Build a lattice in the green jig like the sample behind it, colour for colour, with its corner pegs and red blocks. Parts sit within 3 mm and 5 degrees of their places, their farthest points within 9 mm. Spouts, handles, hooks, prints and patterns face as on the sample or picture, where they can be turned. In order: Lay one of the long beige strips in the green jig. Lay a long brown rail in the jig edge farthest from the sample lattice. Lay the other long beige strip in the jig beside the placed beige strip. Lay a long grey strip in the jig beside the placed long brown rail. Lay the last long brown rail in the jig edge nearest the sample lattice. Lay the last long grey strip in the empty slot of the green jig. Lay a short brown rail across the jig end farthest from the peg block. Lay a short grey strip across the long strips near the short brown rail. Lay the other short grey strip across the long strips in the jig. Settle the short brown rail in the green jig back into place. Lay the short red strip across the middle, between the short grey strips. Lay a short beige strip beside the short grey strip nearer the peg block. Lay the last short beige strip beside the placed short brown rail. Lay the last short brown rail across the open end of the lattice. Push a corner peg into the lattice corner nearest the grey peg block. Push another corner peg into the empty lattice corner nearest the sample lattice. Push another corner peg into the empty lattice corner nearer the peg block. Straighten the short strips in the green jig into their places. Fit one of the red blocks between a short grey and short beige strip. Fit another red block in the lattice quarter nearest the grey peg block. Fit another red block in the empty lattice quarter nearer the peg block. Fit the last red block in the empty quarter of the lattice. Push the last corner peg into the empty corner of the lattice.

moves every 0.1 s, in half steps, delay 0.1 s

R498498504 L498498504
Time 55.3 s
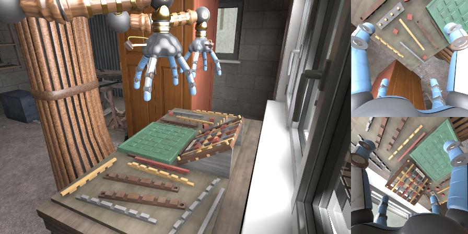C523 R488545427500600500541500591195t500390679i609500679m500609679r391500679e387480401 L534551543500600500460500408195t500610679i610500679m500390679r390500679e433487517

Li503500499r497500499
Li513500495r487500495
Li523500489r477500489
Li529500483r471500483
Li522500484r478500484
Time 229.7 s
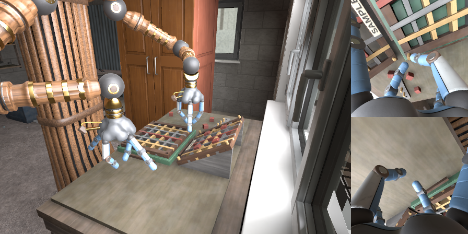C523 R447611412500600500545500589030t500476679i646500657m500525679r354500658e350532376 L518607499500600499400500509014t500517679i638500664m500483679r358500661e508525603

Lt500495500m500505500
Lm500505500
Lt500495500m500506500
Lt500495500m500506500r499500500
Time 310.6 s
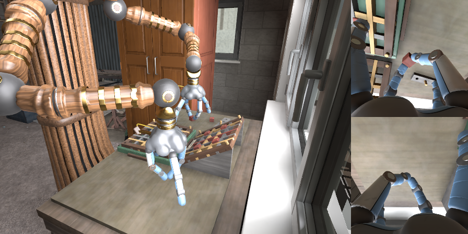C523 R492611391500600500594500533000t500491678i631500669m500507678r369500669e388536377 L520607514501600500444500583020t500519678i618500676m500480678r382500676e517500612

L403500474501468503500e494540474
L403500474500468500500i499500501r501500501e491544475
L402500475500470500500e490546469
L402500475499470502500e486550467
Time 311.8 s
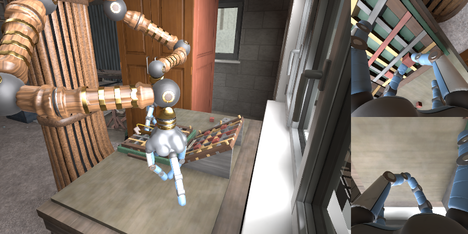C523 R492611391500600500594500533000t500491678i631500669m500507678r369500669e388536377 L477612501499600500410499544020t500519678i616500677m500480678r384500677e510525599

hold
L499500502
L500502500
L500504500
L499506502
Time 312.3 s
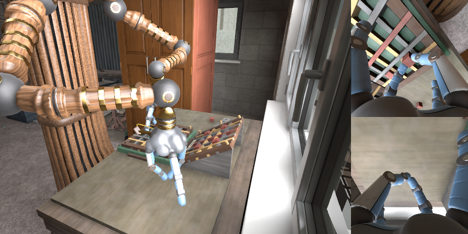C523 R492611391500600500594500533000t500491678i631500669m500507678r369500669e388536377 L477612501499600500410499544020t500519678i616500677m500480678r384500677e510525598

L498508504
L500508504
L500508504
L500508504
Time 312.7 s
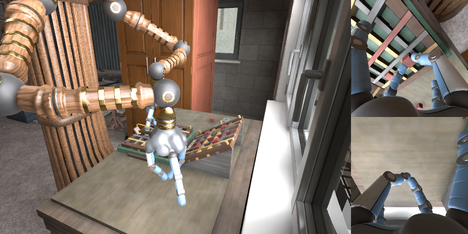C523 R492611391500600500594500533000t500491678i631500669m500507678r369500669e388536377 L477614501499600500410499544020t500519678i616500677m500480678r384500677e509526599

L500508504
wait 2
L499500502t500482489m500527483
L499498502t500494497m500510495
Lt500501500m500499500
L498496504t500501500m500499500
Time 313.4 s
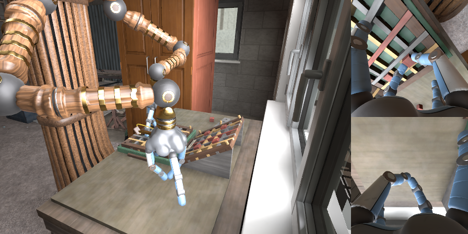C523 R492611391500600500594500533000t500491678i631500669m500507678r369500669e388536377 L477615501499600500410499544022t500520678i616500677m500479678r384500677e509526599

L498490504t500501500m500499500
L499482502m500499499
L499480502t500500499
L497482501t500501500i506500497m500499500r495500497
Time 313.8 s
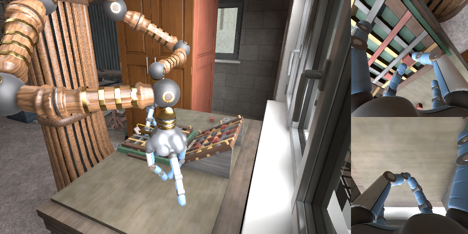C523 R492611391500600500594500533000t500491678i631500669m500507678r369500669e388536377 L477613501499600500410499544025t500522678i616500677m500478678r384500677e509526599

L497488501t500502500i516500491m500499501r484500491
Li517500490m500499501r483500490
Lt500502501i516500490r484500490
Li513500491m500499500r487500491
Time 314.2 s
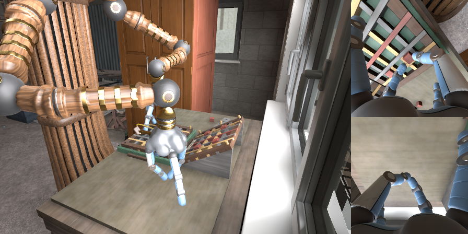C523 R492611391500600500594500533000t500491678i631500669m500507678r369500669e388536377 L476610501499600500410499544028t500523678i629500670m500476679r371500670e509525599

Lt500498500i513500490m500502500r487500490
Lt500495500m500504500
Lt500495500
Lt500495500m500505500
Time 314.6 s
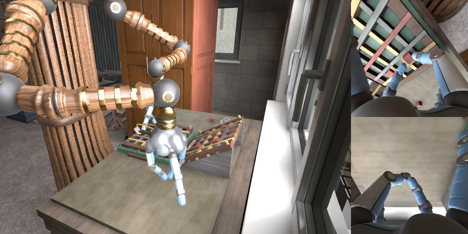C523 R492611391500600500594500533000t500491678i631500669m500507678r369500669e388536377 L477610501499600500410499544023t500521679i645500658m500478679r355500658e509525599

Lt500495500m500505500
Lt500495500m500505500
Lt500495500m500505500
Lt500495500m500505500
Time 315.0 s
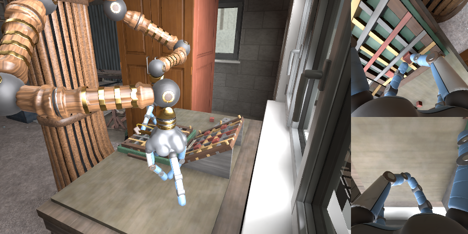C523 R492611391500600500594500533000t500491678i631500669m500507678r369500669e388536377 L477610501499600500410499544013t500516679i646500658m500483679r354500657e509525599

Lt500495500m500505500
Lt500495500m500506500
Lt500495500m500506500
Lt500499499m500502499
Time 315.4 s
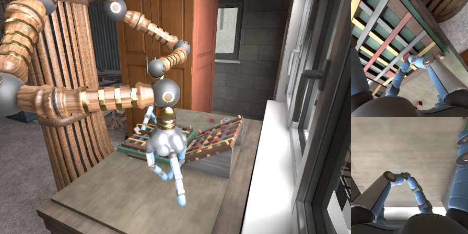C523 R492611391500600500594500533000t500491678i631500669m500507678r369500669e388536377 L476610501499600500410499544001t500509679i646500657m500489679r354500657e509525599

L499500502t500492495i498500502m500512493r502500502
L499504502t500483490i493500506m500524484r505500505
L499508502t500481489i492500506m500527482r508500506e501498494
L499512502t500488493i492500506m500518489r508500506
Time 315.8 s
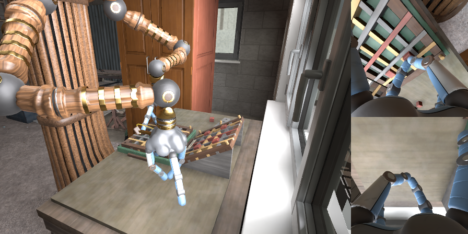C523 R492611391500600500594500533000t500491678i631500669m500507678r369500669e388536377 L477611501499600500410499544000t500506678i644500660m500492678r356500659e509525599

L500512504i492500506r508500506
L499512506t500479486i492500505m500531478r508500505
L500516504t500474481i492500505m500536471r508500505
L500516504t500475482i492500505r508500505
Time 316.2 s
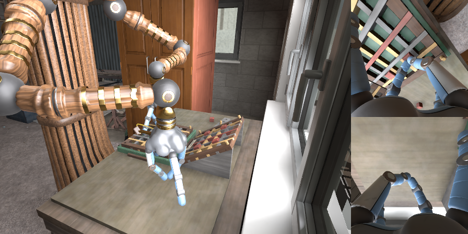C523 R492611391500600500594500533000t500491678i631500669m500507678r369500669e388535377 L477612501499600499410500544000t500506678i631500668m500493678r368500668e509525599

L500514504i492500505r508500505
L499502506i491500505r508500505
L499490506i491500504r509500504
L498486504i493500504r508500504
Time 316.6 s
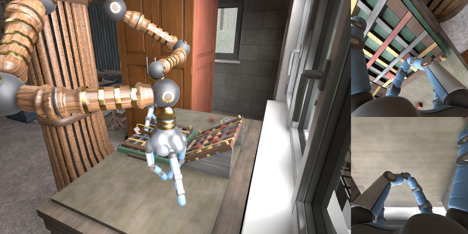C523 R492611391500600500594500533000t500491678i631500669m500507678r369500669e389536377 L477612501499600500410499544000t500505678i621500674m500493678r378500674e509525599

hold
hold
hold
L511492509m500535472
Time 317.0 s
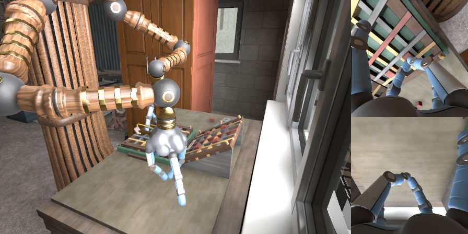C523 R492611391500600500594500533000t500491678i631500669m500507678r369500669e388536377 L477611501499600500410499544000t500505678i616500677m500493678r384500677e510525599

L527488517t500486489i507500496m500524482r492500496
L548488529t500506497i517500491m500499495r481500489e509468533
L566490539t500520501i524500485m500480502r478500486
L581494547t500519502i520500486m500479502r481500487
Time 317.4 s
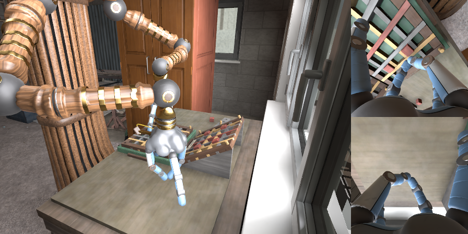C523 R492611391500600500594500533000t500491678i631500669m500507678r369500669e388535377 L485609505499600500410499544000t500509676i629500671m500492676r372500670e511519606

L587498550500498500500t500515502i511500491r488500491
L588498551i508500493m500493501r492500494
L590500552t500502500i505500496e498466545
L591500550i504500496r498500498e499466538
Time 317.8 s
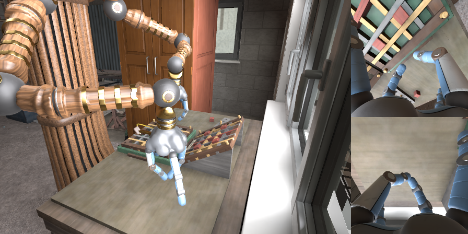C523 R492611391500600500594500533000t500491678i631500669m500507678r369500669e388536377 L501608515499600500410499543035t500527678i642500661m500473679r356500659e510514616

L589498549t500499500e497472535
L588498551501498498500i501500499m500501500e496476532
L590498552t500499500e497478526
L589498549e497482521
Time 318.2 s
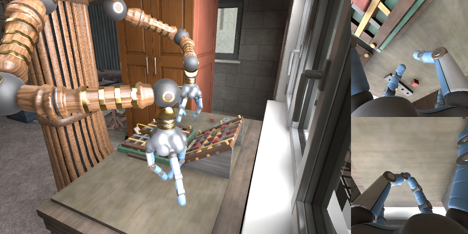C523 R492611391500600500594500533000t500491678i631500669m500507678r369500669e388535377 L521608526499600500410499543035t500527679i646500657m500473679r354500658e509507625

L589500549e499480518
L588502551e499484513
L588504548499498497500e499494506
L577512543
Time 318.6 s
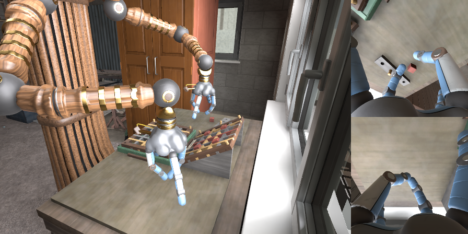C523 R492611391500600500594500533000t500491678i631500669m500507678r369500669e388536377 L542609537499600500410499543034t500527679i646500657m500474679r354500657e509503629

L560520536
L536528522
Rt500503499 L515528510
L504516502e504506489
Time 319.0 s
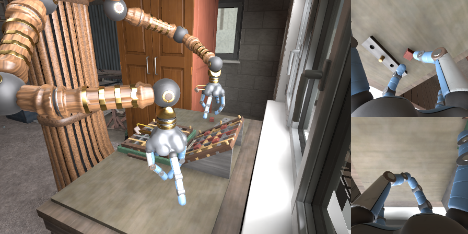C523 R492611391500600500594500533000t500491678i631500669m500507678r369500669e388535377 L555613544499600500409500542034t500527679i646500657m500474679r354500657e508505630

hold
L497498501
hold
hold
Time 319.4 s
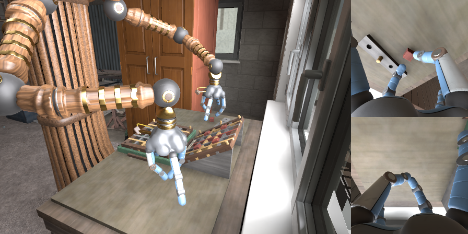C523 R492611391500600500594500533000t500491678i631500669m500508678r369500669e388536377 L556615545500600500409500542034t500527679i646500657m500474679r354500657e508505629

hold
L496498498
hold
Rt500502498
hold
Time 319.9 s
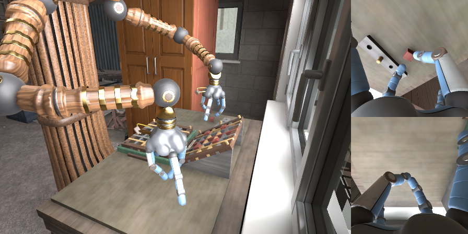C523 R492611391500600500594500533000t500491678i631500669m500508678r369500669e388536377 L556615544500600500409500542034t500527679i646500657m500474679r354500657e508505629

hold
Rt500502499
L497504501
L497510501
L497516501
L497520501
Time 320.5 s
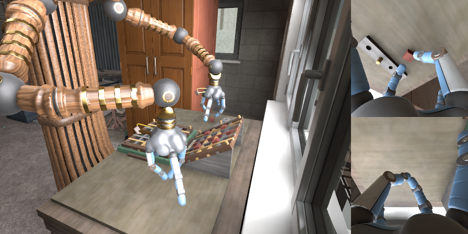C523 R492611391500600500594500533000t500491678i631500669m500508678r369500669e388536377 L556617544500600500409500542034t500527679i646500657m500474679r354500657e508507628

L497520501
L499518502500500500500
L499514502
hold
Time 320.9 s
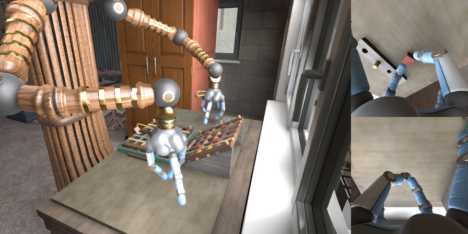C523 R492611391500600500594500533000t500491678i631500669m500508678r369500669e388536377 L556622544500600500409500542034t500527679i646500657m500474679r354500657e507509627

hold
hold
Lt500496500m500505500
hold
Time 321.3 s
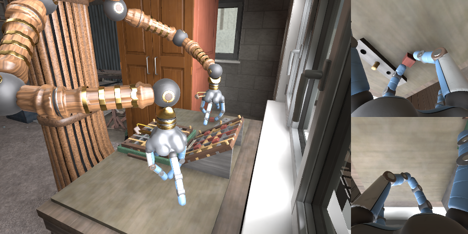C523 R492611391500600500594500533000t500491678i631500669m500508678r369500669e388536377 L556622544500600500409500542033t500527679i646500657m500474679r354500657e507509627

Lt500495500m500505500
Lt500495500m500505500
Lt500499500m500502499
Lt500491494i496500503m500515491r504500503
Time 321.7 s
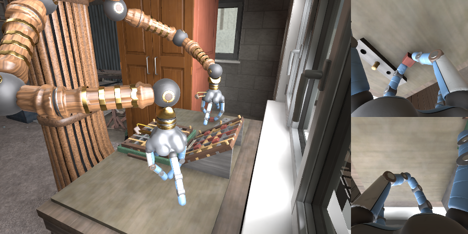C523 R492611391500600500594500533000t500491678i631500669m500508678r369500669e388536377 L556622544500600500409500542024t500522679i646500657m500478680r354500657e507509627

Lt500482488i493500506m500528481r507500506
Lt500476484i492500506m500535475r508500506
L498490499i492500506m499534477r508500506
L498474499i492500506r508500506e508484498
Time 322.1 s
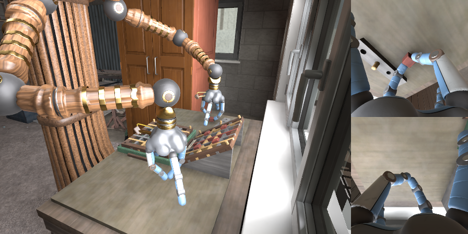C523 R492611391500600500594500533000t500491678i631500669m500508678r369500669e388536377 L556621544500600500409500542020t500520677i637500664m501480677r363500664e507509627

L489456494500502500500t500478486i492500505m498533477r508500505e508476502
L475442484500504500500i492500505r508500505e510470503
L456446469500504500500i492500505r508500505
L439460453500504500500i492500505r508500504
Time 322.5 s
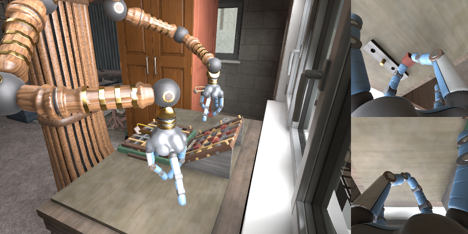C523 R492611391500600500594500533000t500491678i631500669m500508678r369500669e388535377 L552612542500600500410500543020t500520677i629500670m501480677r371500670e508504629

L425478442501506503500i491500505r508500504
L418490437i491500504r507500504e515506465
L415498435500504500500
L413500434500506500500i496500502r504500503
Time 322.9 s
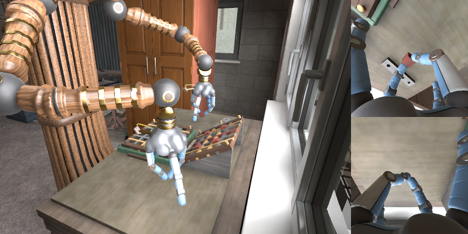C523 R492611391500600500594500533000t500491678i631500669m500508678r369500669e388536377 L536608529500600500411500546020t500520677i618500676m501480677r380500675e510503625

L415498435499506502500e511522451
L416498437499504502500e513518448
L414500436499504502500e511522442
L415500435500506500500e509528439
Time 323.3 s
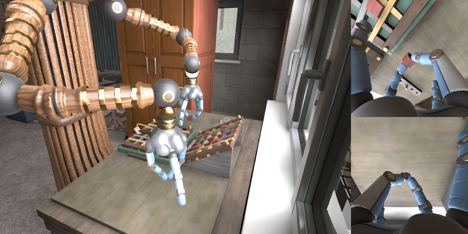C523 R492611391500600500594500533000t500491678i631500669m500508678r369500669e388535377 L515608512500600500413499550020t500520677i616500677m501480677r383500677e514509612

L417498436500506500500e509524434
L414498436499506502500e506524430
L416498437e503526429
L417498436497504501500e500526425
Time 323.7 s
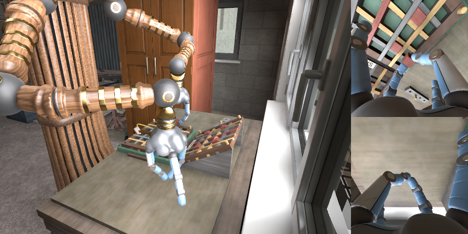C523 R492611391500600500594500533000t500491678i631500669m500508678r369500669e388535377 L499608499499600501415499553020t500520677i616500677m501480677r383500677e515513601

L417500436498506499500m497533477r501500500e498526421
L416500437498506499500e494526416
L415500439500506500500e490526415
L416498437e487524413
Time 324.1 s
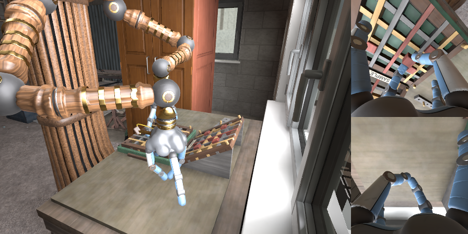C523 R492611391500600500594500533000t500491678i631500669m500508678r369500669e388536377 L479608483500600501418500557020t500520677i616500677m500480677r384500677e514520579

L419502439497504501500e483522415
Rt500503499 L427506446497506501500
L443512459
L465518476
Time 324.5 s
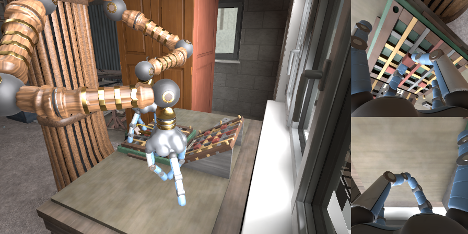C523 R492611391500600500594500533000t500491678i631500669m500508678r369500669e388536377 L464609471500600500420500559020t500520677i616500677m500480677r384500677e511523565

L484516491
L494506499
hold
L499498502500502500500
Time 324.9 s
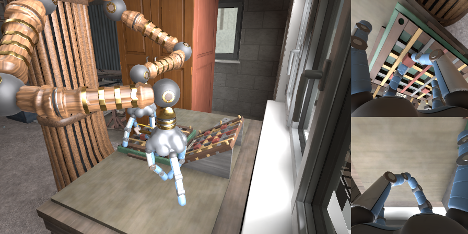C523 R492611391500600500594500533000t500491678i631500669m500508678r369500669e388536377 L461612469500600500419500559020t500520677i616500677m500480677r384500677e509526560

hold
hold
L501500503500496500500
Rt500502498 L501500503500492500500
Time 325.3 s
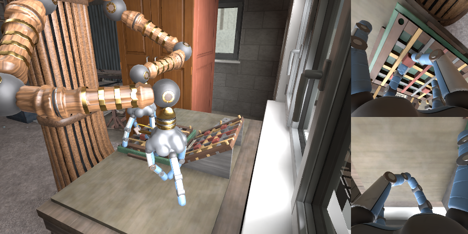C523 R492611391500600500594500533000t500491678i631500669m500508678r369500669e388536377 L461612469500600500420500560020t500520677i616500677m500480677r384500677e509526560

L501500503502492501500
Rt500502499 L501500503502492501500
Rt500502499 L501502503500492500500
L500506504
